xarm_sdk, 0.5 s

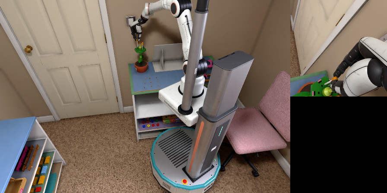R 765 7 1093, -2 -1 -100, 93 37 -2, 0, tips 21 50 177, 23 79 179, 9 64 92, -15 60 82, -31 59 74. Base. Camera -574 730 1766, 64 -37 -67, -53 -85 -4
arm.set_servo_cartesian([764.8, 7.0, 1093.0, -178.7, 0.0, 111.5])
arm.set_gripper_position(0)
arm.move_thumb(21.4, 50.0, 176.6)
arm.move_index(22.8, 78.6, 178.5)
arm.move_middle(9.2, 63.7, 91.8)
arm.move_ring(-14.6, 59.7, 81.7)
arm.move_little(-31.0, 58.7, 74.1)
base.move(0.0, 0.0, 0.0)

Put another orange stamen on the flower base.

arm.set_servo_cartesian([765.5, 7.1, 1090.5, -179.4, -0.3, 111.5])
arm.move_thumb(21.6, 56.1, 175.4)
arm.move_index(23.9, 71.6, 176.3)
arm.move_middle(9.1, 63.0, 92.2)
arm.move_ring(-14.4, 59.3, 81.6)
arm.move_little(-30.4, 58.7, 73.9)
base.move(0.1, 0.0, 0.0)
